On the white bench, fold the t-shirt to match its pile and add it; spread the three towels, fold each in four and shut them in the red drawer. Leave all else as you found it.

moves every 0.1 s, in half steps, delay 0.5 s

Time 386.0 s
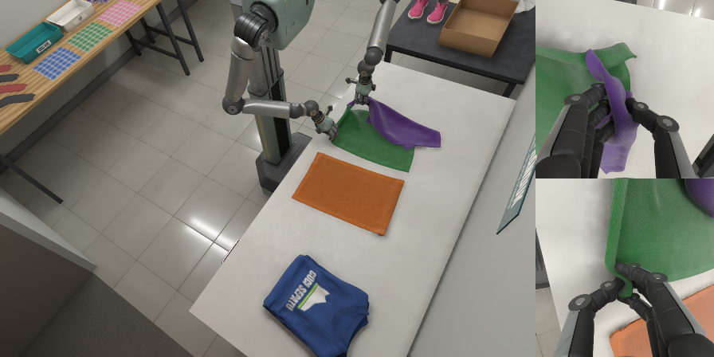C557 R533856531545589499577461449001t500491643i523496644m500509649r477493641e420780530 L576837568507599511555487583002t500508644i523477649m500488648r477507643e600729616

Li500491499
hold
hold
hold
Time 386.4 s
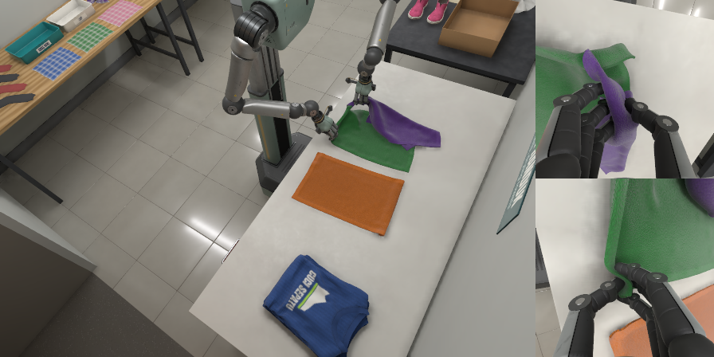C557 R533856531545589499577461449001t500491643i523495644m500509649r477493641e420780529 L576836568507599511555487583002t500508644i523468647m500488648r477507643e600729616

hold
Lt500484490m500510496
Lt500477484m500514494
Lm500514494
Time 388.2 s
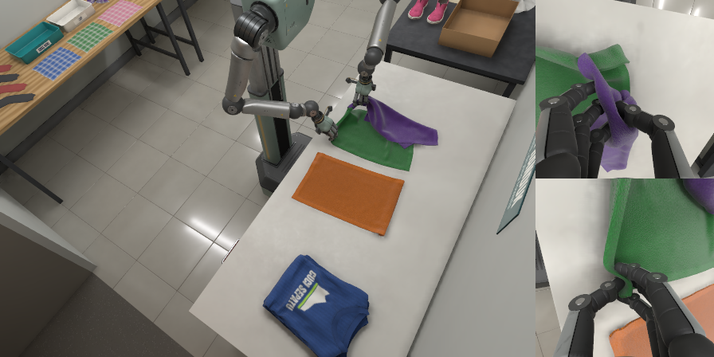C557 R532856531545590499577461449001t500491643i523495644m500509649r477493641e420780529 L576837568507599511555487582000t500492632i523458646m500479649r477507643e600729616

L510494510t500489489
L508494512m500514497
L508494512e505488504
L510494510
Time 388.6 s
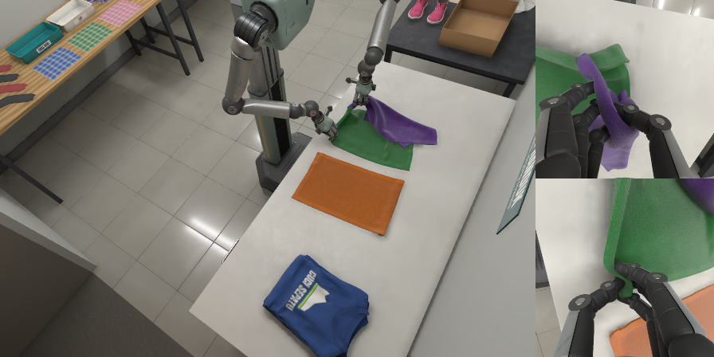C557 R532856531545590499577461449001t500491643i523495644m500509649r477493641e420780529 L576837569507599511555487582000t500487627i523457646m500476650r477506643e600729616

L510494510m500514496
L511494512
L512492514t500491490
L512492514
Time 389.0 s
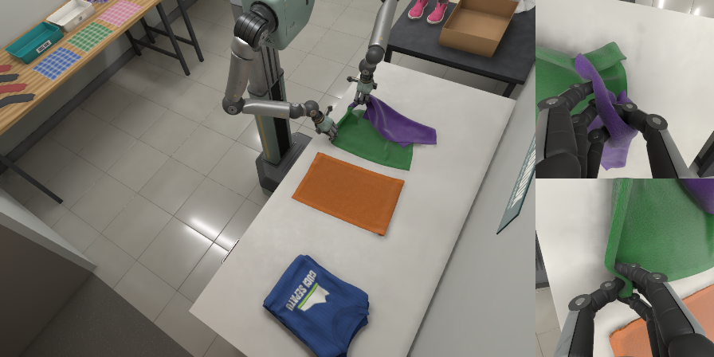C557 R533856531545589499577461449001t500491643i523495644m500509649r477493641e420780529 L578836570507599511555487582000t500485626i523455646m500474650r477506643e601727618

L512494514m500514496
L512494514t500492492m500514497
L515492514
L515492514m500514497
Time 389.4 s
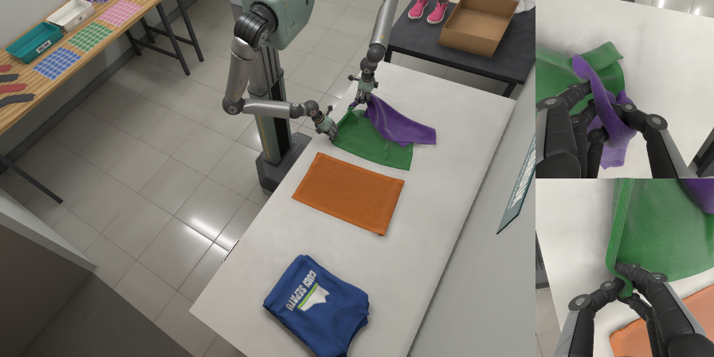C557 R533856531545589499576461448001t500491643i523496645m500509649r477493641e420781530 L580835571507599511555487582000t500484626i523453646m500473650r477506643e602726620

L513494515t500493492r500506497
L514494517
L514492517m500514497
L514492517
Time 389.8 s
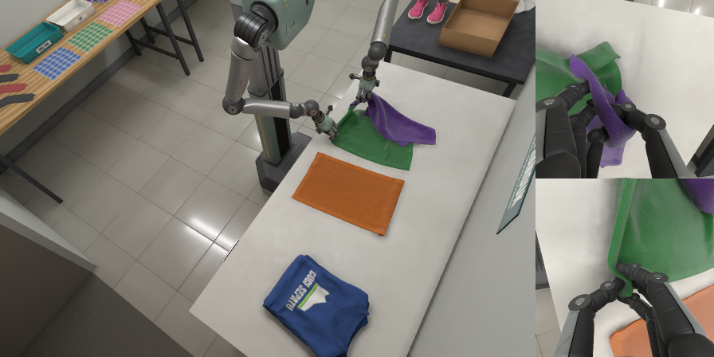C557 R533855532545589500576461448001t500491643i523497645m500509649r477493641e420781530 L581834572506599511555487582000t500483626i523450646m500471650r477505643e603725621

L514492517t500493492
L513494515m500514497
Ri500488494 L512494514
hold
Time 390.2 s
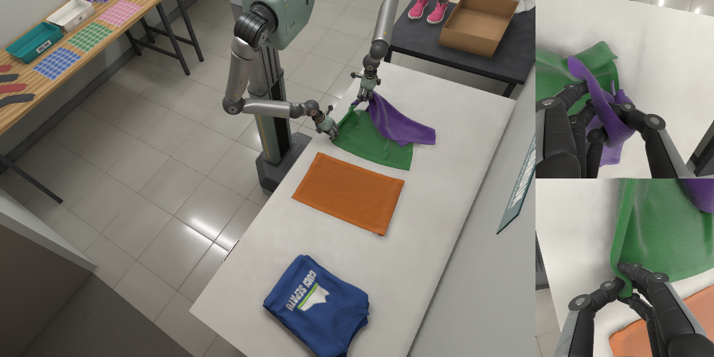C557 R533855532545589500576461448001t500491643i523499646m500509649r477493641e420781530 L583834574506599511555487583000t500482626i523448646m500470650r477505644e603725623

Lt500494493
hold
Lt500495494
L508498509
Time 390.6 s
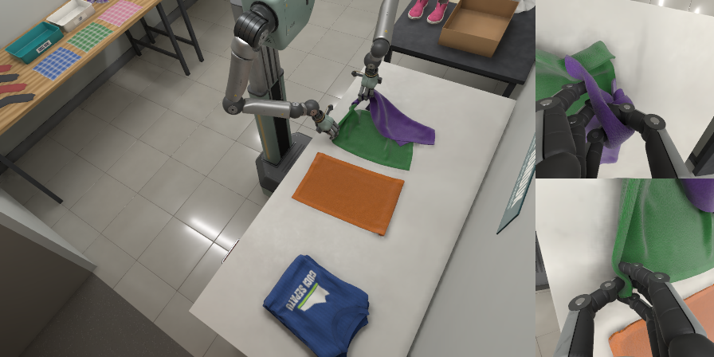C557 R534855532546589500576461448001t500491643i523500646m500509649r477493641e420781530 L584833575506599511555488583000t500482625i523446645m500468650r477505644e604724625

L501506502500500500500m500514498
L495516493498500501500
L491528487496502501500t500494493
L488536482494502502500m500514497
L486542483495502503500m500514497
L487544485493500505500t500494492m500514497
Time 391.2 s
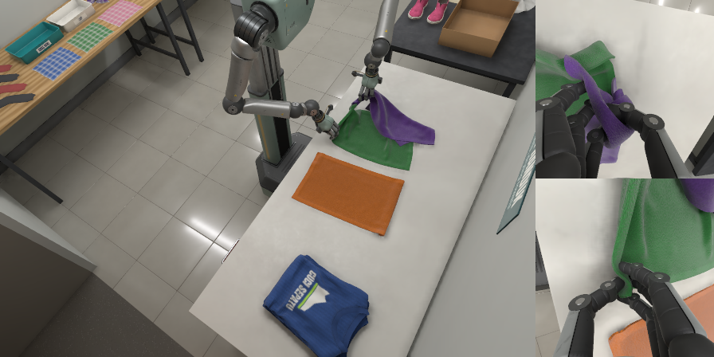C557 R533855532546589500576461448000t500491643i523500646m500509649r477493641e420781530 L584834574506599510555488583000t500481626i523446645m500468650r477505644e604725624

L493548486493500505500m500514497
L500546486492500503500t500494493m500514497
L502540489492502503500m500514497
L504532492m500514497e494512495
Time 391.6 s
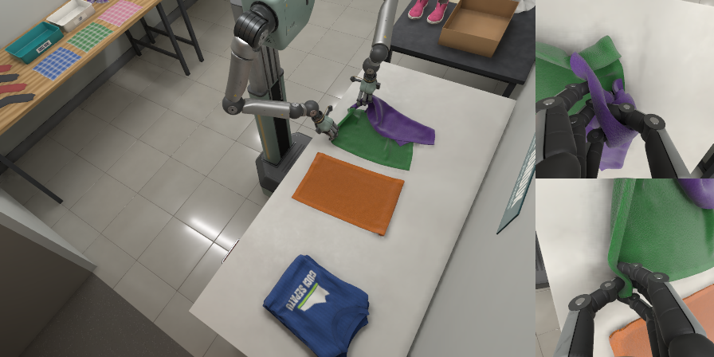C557 R532856531545589499576461449000t500491643i523498646m500509649r477493641e420780529 L581843570504600506556493583000t500482625i523454646m500471650r477506643e602730622

L502518496498500501500
hold
Lt500494493
hold
